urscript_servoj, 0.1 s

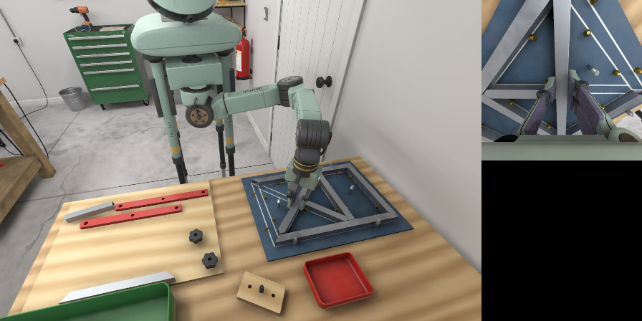R joints -75 103 83 98 76 95 24, 689 211 888, 0 0 -100, -75 -66 0, 19. Torso joints 589. Base. Camera 1090 -78 1428, -75 21 -63, 28 96 -2
servoj([-1.3100, 1.7984, 1.4439, 1.7134, 1.3252, 1.6617, 0.4230])
rq_move(214)
set_torso([0.589])
set_base([0.000, 0.000, 0.0000])

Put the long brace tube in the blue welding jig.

servoj([-1.3113, 1.7928, 1.4511, 1.7190, 1.3330, 1.6556, 0.4191])
rq_move(254)
